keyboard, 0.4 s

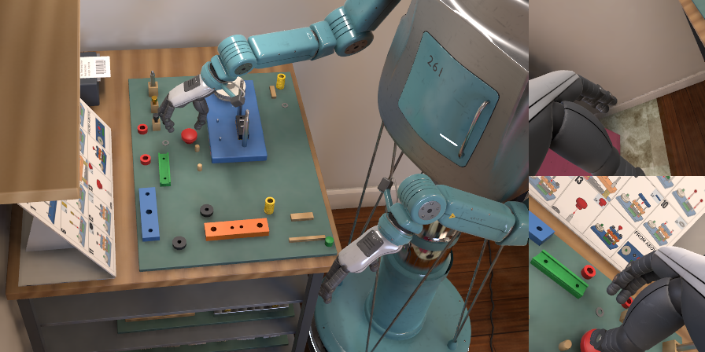R -82 1234 1200, -3 100 0, -100 -3 -9, 44, tips 15 17 124, 24 77 126, 7 76 126. L 257 1184 770, 0 100 0, 84 0 55, 96, tips 15 12 123, 21 -106 124, 4 -106 125. Base. Camera 2105, 6 76 65, 100 -8 0

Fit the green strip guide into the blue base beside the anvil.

R> a32 f29 s60 q2
